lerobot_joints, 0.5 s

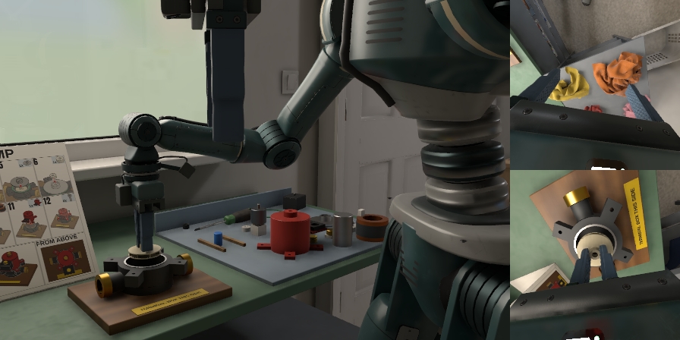R joints 27 27 -30 91 36 -102 5, 463 -232 101, 0 0 -100, -39 92 0, 17. L joints 103 72 -90 127 101 -97 56, 345 282 365, 0 0 -100, 0 100 0, 110. Torso joints 490. Base. Camera 369 683 393, -12 -98 -17, -99 12 0
{"right_j1.pos": 27.4, "right_j2.pos": 26.8, "right_j3.pos": -30.2, "right_j4.pos": 90.7, "right_j5.pos": 36.1, "right_j6.pos": -101.9, "right_j7.pos": 5.0, "right_grip.pos": 15, "left_j1.pos": 102.6, "left_j2.pos": 71.9, "left_j3.pos": -89.6, "left_j4.pos": 127.1, "left_j5.pos": 100.6, "left_j6.pos": -97.4, "left_j7.pos": 56.0, "left_grip.pos": 100, "t1.pos": 490.1, "forward.pos": 0.0, "left.pos": 0.0, "turn_left.pos": 0.0}

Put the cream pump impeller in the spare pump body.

{"right_j1.pos": 26.8, "right_j2.pos": 26.7, "right_j3.pos": -30.5, "right_j4.pos": 89.7, "right_j5.pos": 35.7, "right_j6.pos": -100.5, "right_j7.pos": 4.6, "right_grip.pos": 11, "left_j1.pos": 102.6, "left_j2.pos": 71.9, "left_j3.pos": -89.6, "left_j4.pos": 127.1, "left_j5.pos": 100.6, "left_j6.pos": -97.4, "left_j7.pos": 56.0, "left_grip.pos": 100, "t1.pos": 490.1, "forward.pos": 0.0, "left.pos": 0.2, "turn_left.pos": 0.0}
